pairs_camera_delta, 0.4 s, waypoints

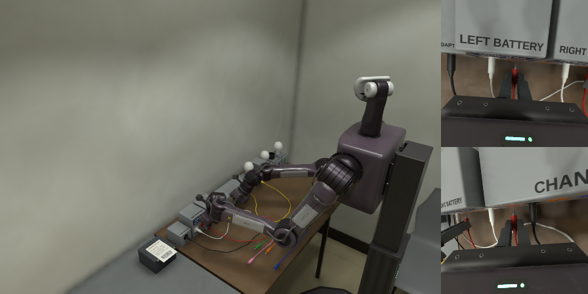R 47 317 1720, -55 79 26, 56 12 82, 10. L -59 374 1607, -21 70 68, 64 -43 64, 10. Base. Camera 1132, -1 -88 -47

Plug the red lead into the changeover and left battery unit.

R: position x=-14 y=-8 z=+9 rotation rx=+0.0 ry=+0.0 rz=+0.1 grip=-10 | L: position x=-14 y=-7 z=+10 rotation rx=+0.0 ry=-0.1 rz=+0.1 grip=-10 | base forward=+0 left=+0 turn_left=+0.0
